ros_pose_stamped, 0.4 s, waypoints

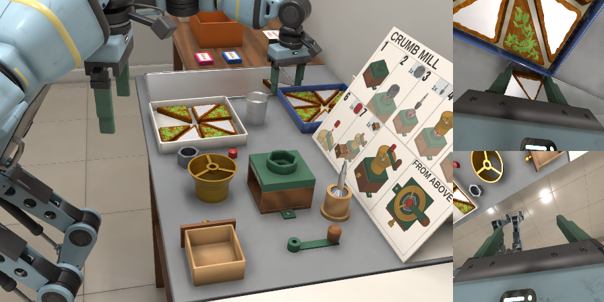R 354 -319 235, 0 0 -100, 0 -100 0, 110. L 692 235 21, 0 0 -100, -90 -43 0, 65. Base. Camera 516 -973 580, 1 84 -54, 100 1 4
right_pose: {position: {x: 0.3541, y: -0.3194, z: 0.2349}, orientation: {x: 1.000, y: 0.000, z: 0.000, w: 0.000}}
right_gripper: {position: 0.1100}
left_pose: {position: {x: 0.6918, y: 0.2355, z: 0.0211}, orientation: {x: 0.845, y: -0.534, z: -0.002, w: 0.001}}
left_gripper: {position: 0.0647}
base: {forward: 0.0000, left: 0.0000, turn_left: 0.000}

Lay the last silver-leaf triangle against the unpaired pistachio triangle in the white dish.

right_pose: {position: {x: 0.3541, y: -0.3194, z: 0.2352}, orientation: {x: 1.000, y: 0.000, z: 0.000, w: 0.000}}
left_pose: {position: {x: 0.6900, y: 0.2346, z: 0.0547}, orientation: {x: 0.845, y: -0.535, z: -0.002, w: 0.002}}
left_gripper: {position: 0.0605}
